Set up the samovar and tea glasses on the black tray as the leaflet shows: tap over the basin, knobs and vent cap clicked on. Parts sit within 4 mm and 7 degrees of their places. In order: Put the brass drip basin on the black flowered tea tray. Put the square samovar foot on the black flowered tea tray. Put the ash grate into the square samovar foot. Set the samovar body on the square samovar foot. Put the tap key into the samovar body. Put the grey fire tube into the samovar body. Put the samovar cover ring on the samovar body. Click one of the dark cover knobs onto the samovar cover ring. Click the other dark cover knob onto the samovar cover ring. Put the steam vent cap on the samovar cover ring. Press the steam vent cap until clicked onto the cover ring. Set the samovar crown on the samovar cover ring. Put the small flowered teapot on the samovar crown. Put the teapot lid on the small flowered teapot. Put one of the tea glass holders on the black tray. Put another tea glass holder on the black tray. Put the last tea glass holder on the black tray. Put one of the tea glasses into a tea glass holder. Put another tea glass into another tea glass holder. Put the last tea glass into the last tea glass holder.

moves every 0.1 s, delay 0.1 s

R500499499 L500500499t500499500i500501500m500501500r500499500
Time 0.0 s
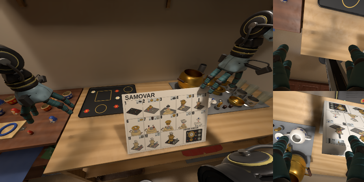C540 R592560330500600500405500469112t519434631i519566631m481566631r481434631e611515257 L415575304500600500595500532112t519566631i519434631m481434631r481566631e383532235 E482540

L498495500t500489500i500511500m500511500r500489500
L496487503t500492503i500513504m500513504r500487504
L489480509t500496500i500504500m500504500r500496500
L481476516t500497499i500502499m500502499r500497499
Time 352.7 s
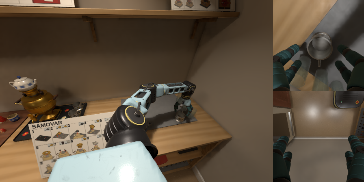C536 R594561124500600500479500598112t519434631i519566631m481566631r481434631e519516113 L591637371508599493423511562072t519544631i519456631m481456631r481544631e515574347 E578536

hold
L499507500500499499500
L499515500
L499522500500499499500
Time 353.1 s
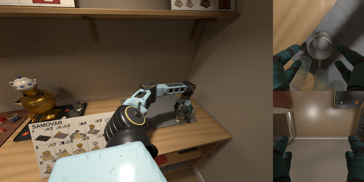C536 R594561124500600500479500598112t519434631i519566631m481566631r481434631e519516113 L591638371509599492423512562072t519544631i519456631m481456631r481544631e515574347 E578536

L500524500
L500522499
L499519499
L499512499
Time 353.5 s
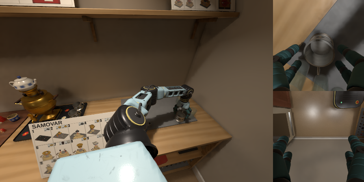C536 R594561124500600500479500598112t519434631i519566631m481566631r481434631e519516113 L591646371510599492422513561072t519544631i519456631m481456631r481544631e517577345 E578536

hold
hold
Lt499495500i500506500m500506500r500494500
Lt499489500i500512500m500512500r500488500
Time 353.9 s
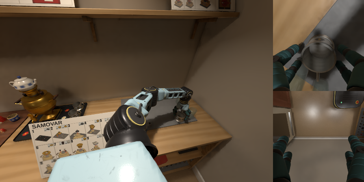C536 R594561124500600500479500598112t519434631i519566631m481566631r481434631e519516113 L591649371510599492422512561072t519544631i519456631m481456631r481544631e517578344 E578536

Lt500489500i500512500m500512500r500488500
Lt500489500i500512500m500512500r500488500
Lt500497499i500505499m500505499r500495499
Lt500492498i500514497m500513497r500487497
Lt500486496i500524494m500523494r500478494
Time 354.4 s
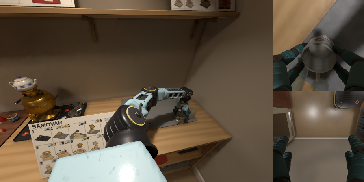C536 R594561124500600500479500598112t519434631i519566631m481566631r481434631e519516113 L591649371510599493422512561053t519534632i519465631m481466631r481534631e517578344 E578536

Lt500484497i500525494m500524494r500476494
L499497500t500485497
L499491500
L499483500
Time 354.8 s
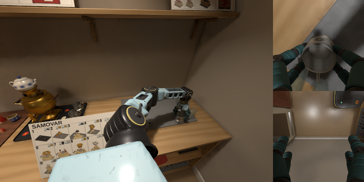C536 R594561124500600500479500598112t519434631i519566631m481566631r481434631e519516113 L591649371510599492422512561050t519533630i519467631m481467631r481532631e517578344 E578536

L499476499
L499475499
L498481499
hold
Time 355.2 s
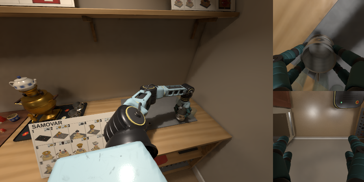C536 R594561124500600500479500598112t519434631i519566631m481566631r481434631e519516113 L591641371510599493422512561050t519533630i519467631m481468631r481532631e516576346 E578536

L499496500
hold
hold
hold
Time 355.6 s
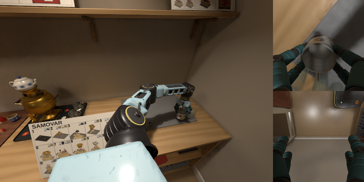C536 R594561124500600500479500598112t519434631i519566631m481566631r481434631e519516112 L591640371510599492422512561050t519533630i519467631m481468631r481532631e515575346 E578536

L489494500500501500500
L478489500500503500500
L462488501500506500500
L449490502500509500500
L439492503500510500500
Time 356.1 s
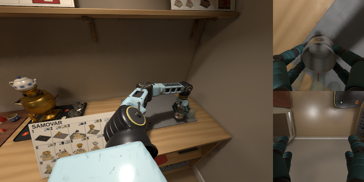C536 R594561124500600500479500598112t519434631i519566631m481566631r481434631e519516113 L585638371510599493424512564050t519533630i519467631m481468631r481532631e508573349 E578536

L434493502499511500500
L432494502499511500500
L431495502499511501500
L431496502499510501500
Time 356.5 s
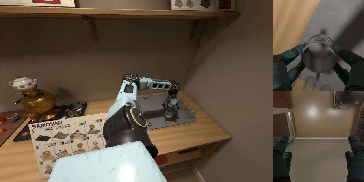C536 R594561124500600500479500598112t519434631i519566631m481566631r481434631e519516112 L568636372510599492431512571050t519533630i519467631m481468631r481532631e489562352 E578536

L431496502499510501500e461455490
L431497502499510501500e463458486
L430497502499510501500e465463483
L430498503500509500500
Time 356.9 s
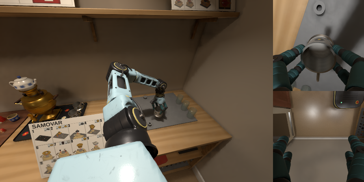C536 R595561124500600500479500598112t519434631i519566631m481566631r481434631e520516113 L545635373508599491440512579050t519533630i519467631m481468631r481532631e475546350 E578536

L430498503500509500500
L430499502500509501500
L431499502500509501500
L431500502499510501500e473486479
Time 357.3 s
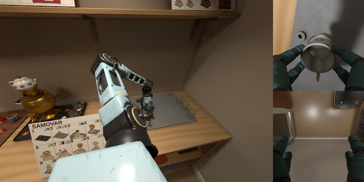C536 R595561124500600500479500598112t519434631i519566631m481566631r481434631e520516113 L519634374508599490451512586050t519533630i519467631m481468631r481532631e464534343 E578536

L432500502499510501500
L432501502500510500500
L432502502500510501500
L433503502500511501500
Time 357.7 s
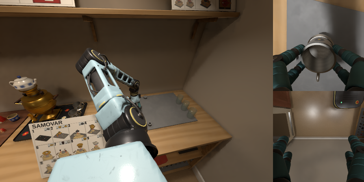C536 R595561124500600500479500598112t519434631i519566631m481566631r481434631e520516113 L498634375506599489460513591050t519533630i519467631m481468631r481532631e456530336 E578536

L435504502500511501500e478504483
L443507502500509500500
L453510502500507500500
L471508501500505501500
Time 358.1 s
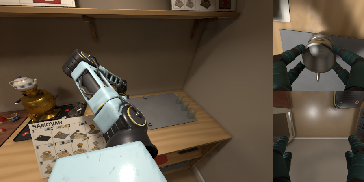C536 R595561124500600500479500598112t519434631i519566631m481566631r481434631e520516113 L473636375505599488473513595050t519533630i519467631m481468631r481532631e448531330 E578536

L486504500
hold
Li501524494m501522494r501477494
Li501524494m501522494r501477494
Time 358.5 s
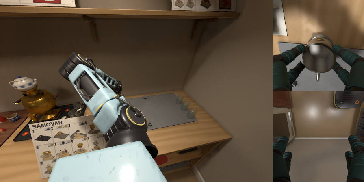C536 R595561124500600500479500598112t519434631i519566631m481566631r481434631e520516113 L466639376504599488477513596050t519533630i519467631m481468631r481532631e447532328 E578536

Li501524494m501522494r501477494
Li501524494m501522494r501477494
Li501524494m501522494r501477494
L501500500i501524494m501522494r501477494
Li501524494m501522494r501477494
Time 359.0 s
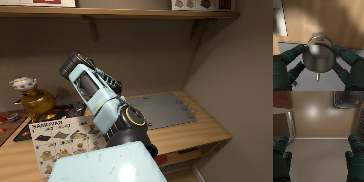C536 R595561124500600500479500598112t519434631i519566631m481566631r481434631e520516113 L466639376504599488477512596050t519533630i519467631m481468631r481532631e447532329 E578536

Li501524494m501522494r501477494
Li501524494m501522494r501477494
Li501524494m501522494r501477494
Li501524494m501522494r501477494
Li501524494m501522494r501477494
Li502524494m502522494r502477494 B496500503
Li502524494m502522494r502477494 B485498513
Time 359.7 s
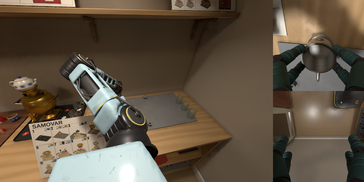C536 R595561124500600500479500598112t519434631i519566631m481566631r481434631e520516113 L466639376504599488477512596050t519533630i519467631m481468631r481532631e447532329 E578536

Li502524494m502522494r502477494 B470496525
Li502524494m502522494r502477494 B458494535
Li502524494m502522494r502477494 B452492540
Li502524494m502522494r502477494 B452492540
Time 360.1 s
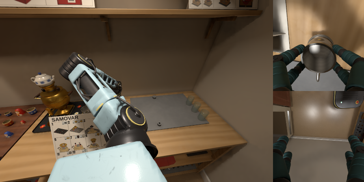C536 R594561123500600500479500598112t519434631i519566631m481566631r481434631e519516112 L465639375503599488477512596050t519533630i519467631m481468631r481532631e449532329 E578536

Li502524494m502522494r502477494 B458494534
Li502524494m502522494r502477494 B470496525
Li502524494m502522494r502477494 B486498512
Li502524494m502522494r502477494
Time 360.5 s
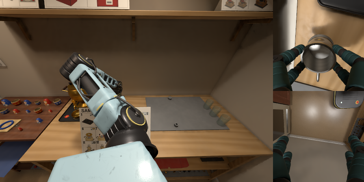C536 R595561124500600500479500598112t519434631i519566631m481566631r481434631e523516113 L467639376504599488477512597050t519533630i519467631m481468631r481532631e450533330 E578536

Li502524494m502522495r502477494
Lt499486498i502524494m502522495r502477494
Li502524494m502522495r502477494
Li502524494m502522494r502477494
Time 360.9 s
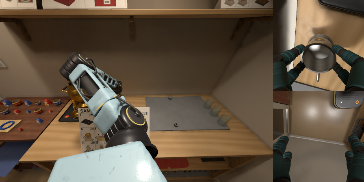C536 R595561124500600500479500598112t519434631i519566631m481566631r481434631e519516112 L466639376503599488477512596050t519533631i519467631m481468631r481532631e446532328 E578536

Li502524494m502522494r502477494
Li502523494m502522494r502477494
Li502523494m502522494r502477494
Li502523494m502522494r502477494
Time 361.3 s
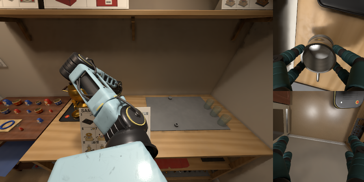C536 R595561124500600500479500598112t519434631i519566631m481566631r481434631e520516113 L466639376504599488477512596050t518533631i519467631m481468631r481533631e447532329 E578536

Li502523494m502522494r502477494
Li502523494m502522494r502477494
Li502523494m502522494r502477494
L498498500i502523494m502522494r502477494
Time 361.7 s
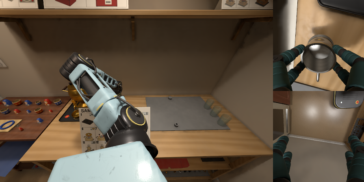C536 R595561124500600500479500598112t519434631i519566631m481566631r481434631e520516113 L466639376504599488477512596050t518533631i519467631m481468631r481533631e447532329 E578536

L492493500500501500500i502523494m502522494r502477494
L482491500500503500500i502523494m502522494r502477494
L469493500500505500500i502523494m502522494r502477494
L457498501500507500500i502523494m502522494r502477494
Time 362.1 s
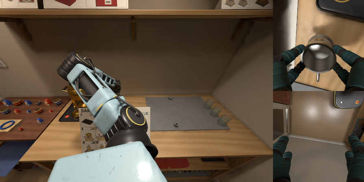C536 R595561124500600500479500598112t519434631i519566631m481566631r481434631e520516112 L464637376503599488478512597050t518534631i519467631m481468631r481533631e446532327 E578536

L448503501500508500500i502523494m502522494r502477494
L444507502500508500500i502523494m502522494r502477494e485517490
L443510502501508500500i502523494m502522494r502477494
L444512501501508501500i502523494m502522494r502477494
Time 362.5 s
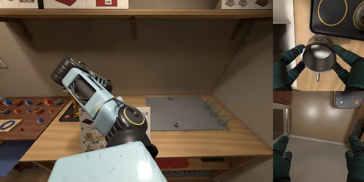C536 R595561124500600500479500598112t519434631i519566631m481566631r481434631e520516113 L445638377503599488488513598050t518534631i519467631m481468631r481533631e442535324 E578536

L448514501501508501500i502523494m502522494r502477494
L455515501500507501500i502523494m502522494r502477494
L466517501500505501500i502523494m502522494r502477494
L478515500500503501500i502523494m502522494r502477494
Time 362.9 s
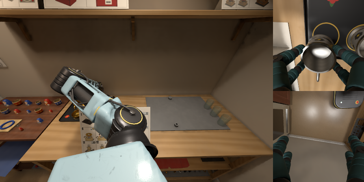C536 R595561124500600500479500598112t519434631i519566631m481566631r481434631e520516113 L428643377502599488497512599050t518534631i519467631m481468631r481533631e438543323 E578536

L489510500501502501500i502523494m502522494r502477494
Li502523494m502522494r502477494
Li502523494m502522494r502477494
Li502523494m502522494r502477494
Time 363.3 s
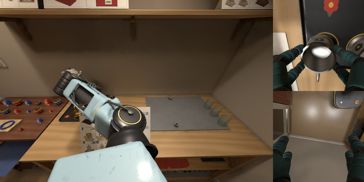C536 R595561124500600500479500598112t519434631i519566631m481566631r481434631e520516113 L424647377501599488499512599050t518534631i519467631m481468631r481533631e438548323 E578536

Li502523494m502522494r502477494
Li502523494m502522495r502477494
L501500502i502523494m502522495r502477494
L501502505i502523494m502522494r502477494
L501503507i502523494m502522494r502477494
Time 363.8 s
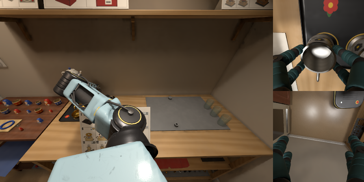C536 R595561124500600500479500598112t519434631i519566631m481566631r481434631e520516113 L424647377501599488499512599050t518534631i519467631m481468631r481533631e438547323 E578536

L502504507i502523494m502522494r502477494
L502505505i502523494m502522494r502477494
L501507502i502523494m502522494r502477494
L500506501501499501500i502523494m502522495r502477494
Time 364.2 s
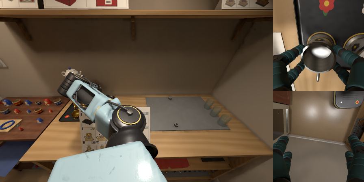C536 R595561124500600500479500598112t519434631i519566631m481566631r481434631e520516113 L424649379501599488499512599050t518534631i519467631m481468631r481533631e439550325 E578536

Li502523494m502522495r502477494
Li502523494m502522494r502477494
Li502523494m502522494r502477494
Li502523494m502522494r502477494
Li502523494m502522495r502477494
L501500499t500491499i501514498m501513498r501486498
Lt500499500i500502500m500502500r500498500
Lt500502500i500498500m500498500r500502500
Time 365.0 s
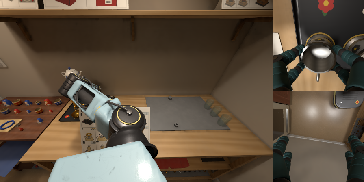C536 R595561124500600500479500598112t519434631i519566631m481566631r481434631e520516113 L424650380501599489498511599050t518534631i519467631m481468631r481533631e439551326 E578536

Lt500504500i500496500m500496500r500504500
L500500500t500507500i500492500m500492500r500508500
Lt500510500i500490500m500489500r500511500
Lt500507500i500493500m500492500r500508500
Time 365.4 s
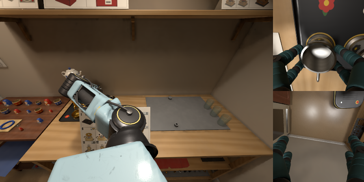C536 R595561124500600500479500598112t519434631i519566631m481566631r481434631e520516113 L424650380500599489498511599062t519539631i519461631m481462631r481538631e439551326 E578536

Lt500503500r500504500
Lm500499500
hold
L500496500
L500485500
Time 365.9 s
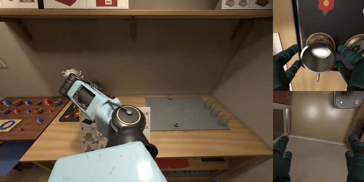C536 R595561124500600500479500598112t519434631i519566631m481566631r481434631e520516113 L424650380500599489498511599072t519544631i519456631m481456631r481544631e439551326 E578536

L505477500500503501500
L518475503500508503500
L534480506501513504500e507476503
L549486510502515505500e511479508
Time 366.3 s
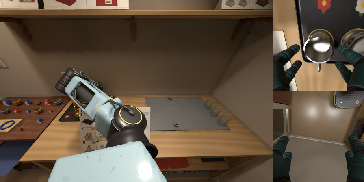C536 R595561124500600500479500598112t519434631i519566631m481566631r481434631e520516113 L428643380498599489503511599072t519544631i519456631m481456631r481544631e439545325 E578536

L559491512502516505500
L564494513502515504500
L566496512502515504500t500499500i500502500m500502500r500498500
L566496512502514504500t500493500i500510500m500510500r500490500
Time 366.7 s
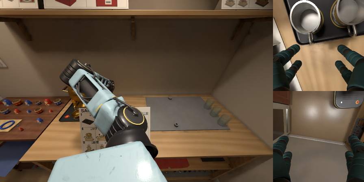C536 R595561124500600500479500598112t519434631i519566631m481566631r481434631e520516113 L447640385490599493521509597072t519544631i519456631m481456631r481544631e444538329 E578536

L566495513503515504500t500498500i500503500m500503500r500498500e523496519
L565493513503515504500t500492500i500513500m500512500r500488500e522500518
L564492514503515503500t500499500i500499500m500499500r500501500e522503518
L564490514504515503500r500501500e522505518
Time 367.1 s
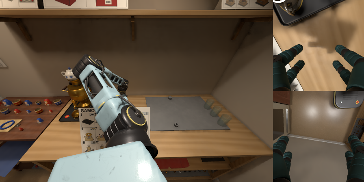C536 R595561124500600500479500598112t519434631i519566631m481566631r481434631e520516113 L469638390483599498537508593058t519539631i519464631m481464631r481537631e452536335 E578536

L564489514504515503500e523508518
L563488514504515503500r500502500e523510517
L563487514504515503500e524513517
L562485515504515503500e525516517
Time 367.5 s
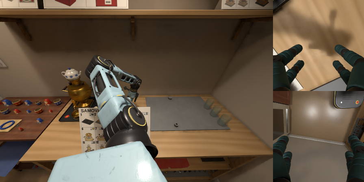C536 R595561124500600500479500598112t519434631i519566631m481566631r481434631e520516113 L491634395480598506553506585062t519539631i519461631m481461631r481539631e460538342 E578536

L562485515505515503500e526519516
L562486515505515503500
L559488514505515502500
L551493512505515502500
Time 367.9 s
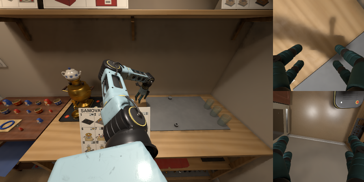C536 R595561124500600500479500598112t519434631i519566631m481566631r481434631e520516113 L512629401478596514567505574062t519539631i519461631m481461631r481539631e469544347 E578536

L539498508505514502500
L522500504504509501500
L509500502
hold
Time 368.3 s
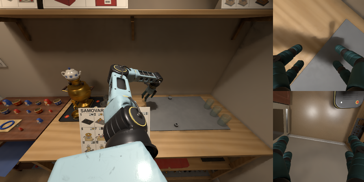C536 R595561124500600500479500598112t519434631i519566631m481566631r481434631e519516112 L524628404478595521576504564062t519539631i519461631m481461631r481539631e477550351 E578536

hold
hold
hold
hold
hold
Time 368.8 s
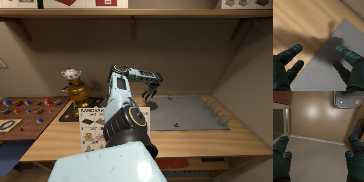C536 R595561124500600500479500598112t519434631i519566631m481566631r481434631e520516113 L525628404478595522577503564062t519539631i519461631m481461631r481539631e477551351 E578536

L498499499
hold
L498499499
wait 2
B501500500
B507500498
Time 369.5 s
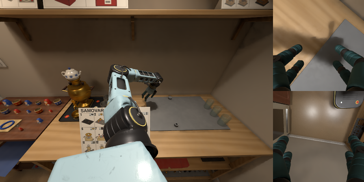C536 R595561124500600500479500598112t519434631i519566631m481566631r481434631e520516113 L525628404478595522577503564062t519539631i519461631m481461631r481539631e477550351 E578536

B516500495
B526500492
B534500489
B542499486
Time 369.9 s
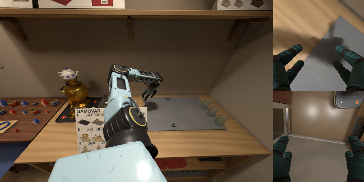C536 R595561124500600500479500598112t519434631i519566631m481566631r481434631e521516113 L525628404479595522577502564062t519539631i519461631m481461631r481539631e479551351 E578536

B548499485
B553499483
B557499482
B560499481
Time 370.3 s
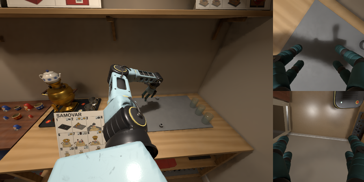C536 R595561124500600500479500598112t519434631i519566631m481566631r481434631e520516113 L525628404478595522577503564062t519539631i519461631m481461631r481539631e477550351 E578536

B560499481
B559499481
B556499482
B552499484
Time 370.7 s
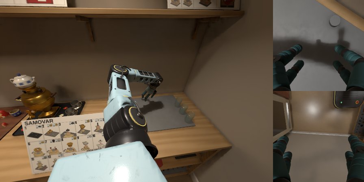C536 R595561124500600500479500598112t519434631i519566631m481566631r481434631e519516112 L524628404478595522577503564062t519539631i519461631m481461631r481539631e476550350 E578536

B547499485
B540499487
B532500490
B524500493
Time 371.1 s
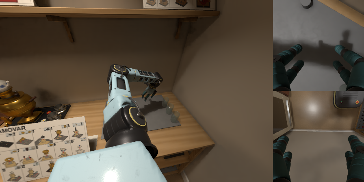C536 R594561124500600500479500598112t519434631i519566631m481566631r481434631e518516112 L524628404478595522577503564062t519539631i519461631m481461631r481539631e476550350 E578536

L497499499 B515500495
hold
hold
L499498499 B500500500
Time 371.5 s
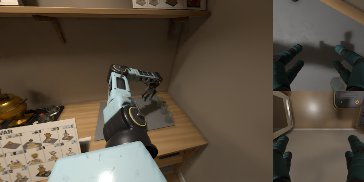C536 R594561123500600500479500598112t519434631i519566631m481566631r481434631e518516112 L524628404478595522577503564062t519539631i519461631m481461631r481539631e475550350 E578536

L506495500501502500500
L517493501501505501500
L530495502502508501500
L539499503504510501500
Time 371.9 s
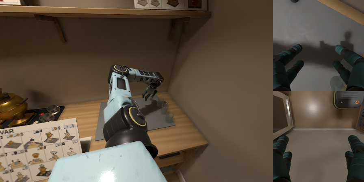C536 R595561124500600500479500598112t519434631i519566631m481566631r481434631e520516113 L526627404478595523578503563062t519539631i519461631m481461631r481539631e478551351 E578536

L547501505505512501500
L552502506505514501500
L553501508505514501500
L549500508505513501500
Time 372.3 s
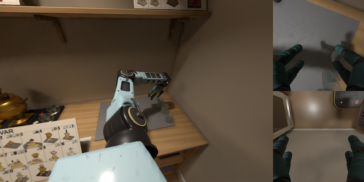C536 R595561124500600500479500598112t519434631i519566631m481566631r481434631e520516113 L541627406480594529586502551062t519539631i519461631m481461631r481539631e487559353 E578536

L539503507505511500500
L527506505504508500500
L515506503503505500500
hold
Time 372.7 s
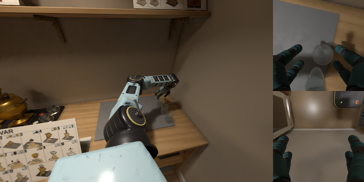C536 R594561124500600500479500598112t519434631i519566631m481566631r481434631e519516112 L556628409484592536592501540062t519539631i519461631m481461631r481539631e498566352 E578536

hold
L500499500
hold
hold
L500507499
